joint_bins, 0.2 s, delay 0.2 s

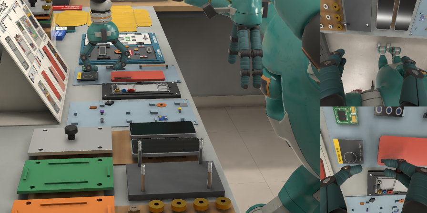R joints 109 77 -69 90 99 -96 -146, 553 -299 27, -7 0 -100, -99 -10 7, 45, tips 0 -33 131, 12 30 131, -12 29 131. L joints 134 93 -52 134 -44 106 -8, 293 228 200, 0 0 -100, 0 -100 0, 126, tips 0 75 145, 12 -74 147, -12 -74 147. Torso joints 338. Base. Camera 561 1205 526, -10 -92 -38, -99 11 1

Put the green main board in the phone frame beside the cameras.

126 129 129 107 125 131 106 88 128 128 128 128 128 128 128 128 128 128 128 128 128 128 128 128 255 128 128 128 128 128 128 128 128 128 128 128 128 128
